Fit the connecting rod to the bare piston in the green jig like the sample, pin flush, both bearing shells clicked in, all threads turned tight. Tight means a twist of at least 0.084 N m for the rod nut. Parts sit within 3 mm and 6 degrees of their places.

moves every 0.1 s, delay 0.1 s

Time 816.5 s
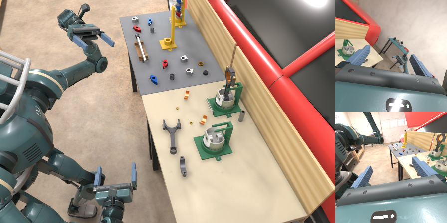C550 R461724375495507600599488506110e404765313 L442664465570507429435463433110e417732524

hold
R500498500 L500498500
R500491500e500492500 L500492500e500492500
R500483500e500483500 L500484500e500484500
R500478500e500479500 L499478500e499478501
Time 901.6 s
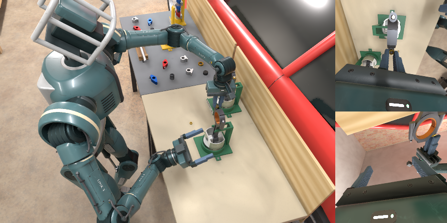C550 R544734408590463523475499597110e462732332 L557732453500600500401500515012e513685514

L502500499500559499500
L501500499499551499510
L500500500499509500505
L499500499500465501500
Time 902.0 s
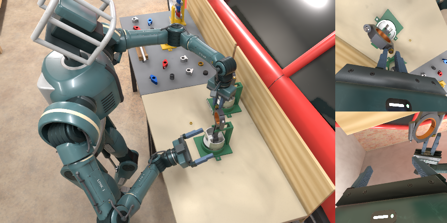C550 R544734408590463523475499597110e462732332 L558732453500600500425500566020e513684514

L499501500501445501500
L498500501501441500500
L498500501500441500500
L498500500500441501500
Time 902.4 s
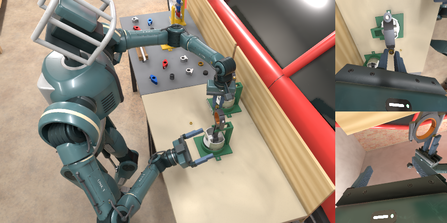C550 R544734408590463523475499597110e462732332 L557732453500600500401500486017e513685514

L498501499500441501500
L498501498501442501500
L499500499501442501500
L499500499501449500493
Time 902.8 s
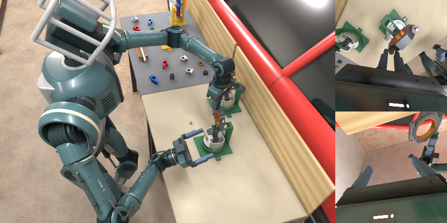C550 R544734408590463523475499597110e462732332 L556732453500600500440500420017e513686514

L500500500500490500500
L501501500499536500495
L502501501499555499500
L502500501499558499495
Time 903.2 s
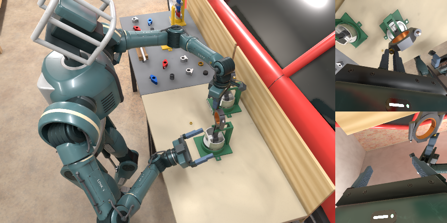C550 R544734408590463523475499597110e462732332 L556732453500600500427500432013e513686514

L502500500500559499504
R500500500 L502500500500559499500
L502500499499559499500
L502500499499559499500
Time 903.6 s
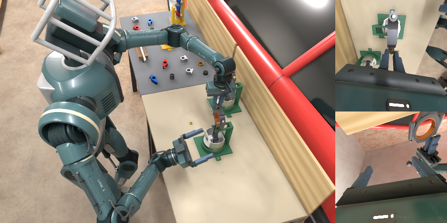C550 R544734408590463523475499597110e462732332 L557732453500600500401500515012e513685514

L502500498499559499500
L502500498500555499500
L501500499500534500500
hold
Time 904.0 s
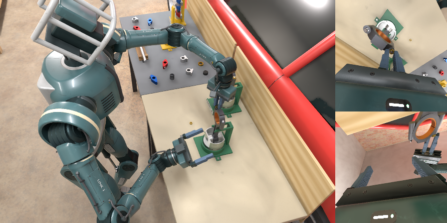C550 R544734408590463523475499597110e462732332 L558732453500600500437500578013e513684513

hold
L500501500500500500500
L499501500500496500510
L499500500500475500505
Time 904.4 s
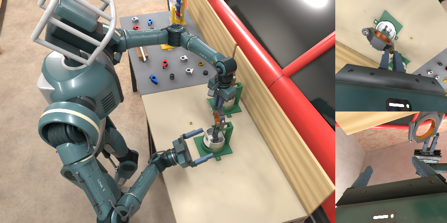C550 R544734408590463523475499597110e462732332 L558732453500600500436500577012e513684513

L499500501500453501500
L499501500501443501500
L498500501501441501500
L498500500500442500500
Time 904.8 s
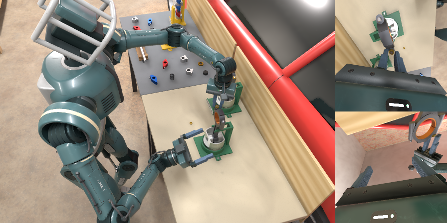C550 R544734408590463523475499597110e462732332 L557732453500600500402500519017e513685514

L498500500500441500500
L498500499501441501500
L499500499501441501500
L499500498500441501500
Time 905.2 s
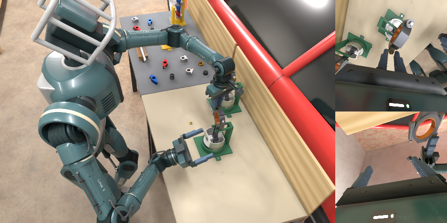C550 R544734408590463523475499597110e462732332 L556732453500600500431500427017e513686514

L499501499500449501493
L500501500500491500500
L501501501500535499495
L501501501500555499495
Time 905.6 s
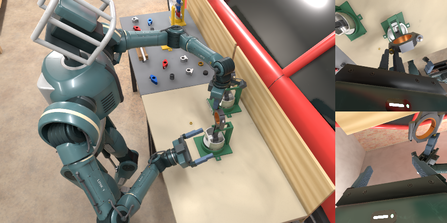C550 R544734408590463523475499597110e462732332 L556732453500600500444500417013e513686514

L502500501500559499500
L502500500499559499500
L502500500499559500500
L502500499500559499500
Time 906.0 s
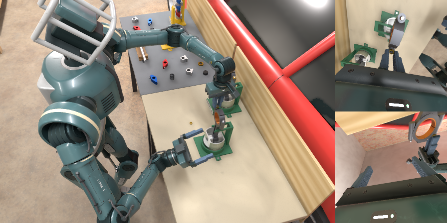C550 R544734408590463523475499597110e462732332 L557732453500600500402500481012e513685514

L502500499500559499500
L502500498499559499500
L502500498499550500510
L500500499500509500505
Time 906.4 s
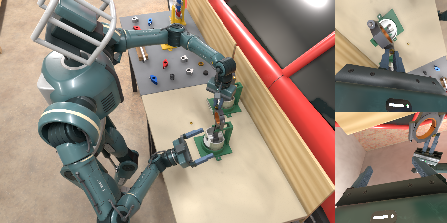C550 R544734408590463523475499597110e462732332 L558732453500600500428499570013e513684513

L499500500500465500500
L499500499500445500500
L499500500500441500500
L498500501500440500500
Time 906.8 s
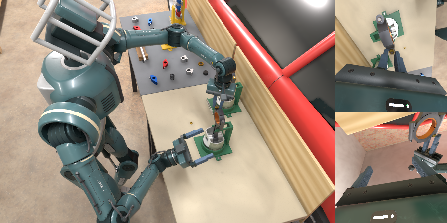C550 R544734408590463523475499597110e462732332 L557732453500600500400500509017e513685514

L498500501500441501500
L498501500500441501500
L499501499501441501500
L499500498501442501500
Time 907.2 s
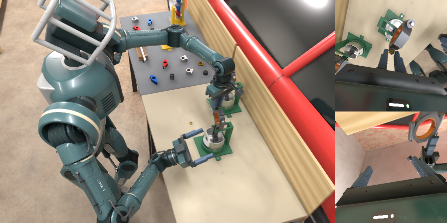C550 R544734408590463523475499597110e462732332 L556733453500600500432500427017e513686514

L499500498500450500493
L500500500500490500500
L501500501500535500494
L501500501500555499500
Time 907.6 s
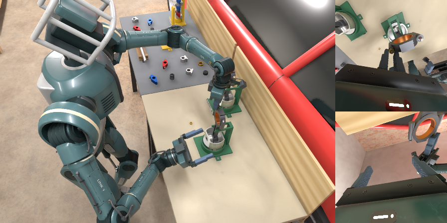C550 R544734408590463523475499597110e462732332 L556732453500600500443500417014e513686514

L501500500499559499500
L502500499499559500500
L502500499499559500500
L502500498499559499500
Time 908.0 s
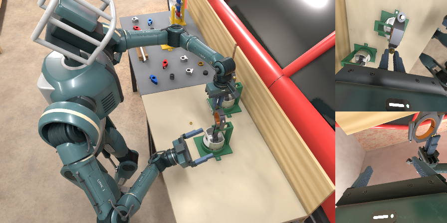C550 R544734408590463523475499597110e462732332 L557733453499600500400499492014e513685514

L502500499499559499500
L502500499499558499500
L502500499499550499510
L500499500500510500505
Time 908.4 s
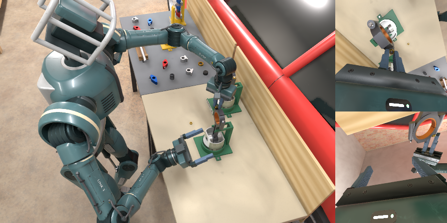C550 R544734408590463523475499597110e462732332 L558733453500600500428500570013e513684513

L499499501500465500500
L499499500500444500500
L498500500500440501500
L498501500501441501500
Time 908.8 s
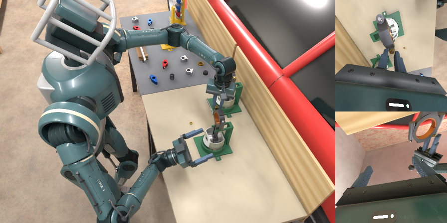C550 R544734408590463523475499597110e462732332 L557732453500600500400500509018e513685514

L498500500501441501500
L498500499500441501500
L499501499500441500500
L499501499501441500500
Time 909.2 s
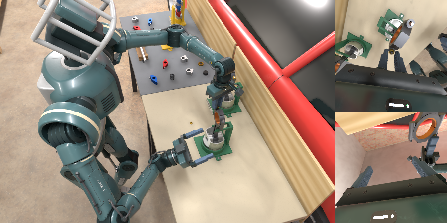C550 R544734408590463523475499597110e462732332 L556732453500600500424500435018e513686514

L499500499501450501493
L500500499500491500500
L502500500499535500500
L501500501499555500495
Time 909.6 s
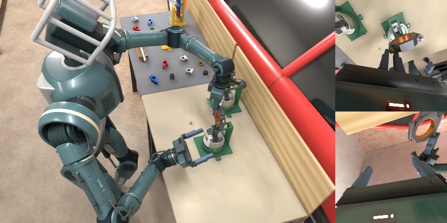C550 R544734408590463523475499597110e462732332 L556733453500600500444500417013e513686514

L501500500499559499500
L502500499499561499500
L502500499499560499500
L502500498499559499500
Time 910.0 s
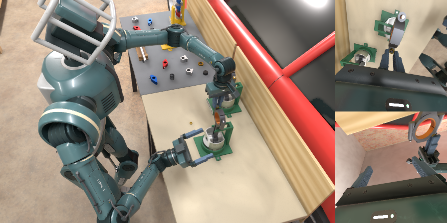C550 R544734408590463523475499597110e462732332 L557733454500600500400500491012e513685514

L502500497499560499500
L502500497499560499500
L501500497499556499500
L501500498499535500500
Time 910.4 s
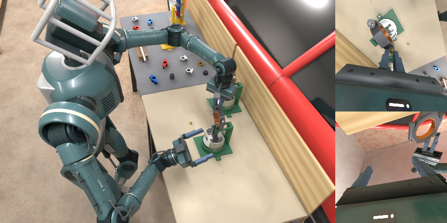C550 R544734408590463523475499597110e462732332 L558733453500600500430500571012e513684513

hold
hold
hold
L499499500500475500510
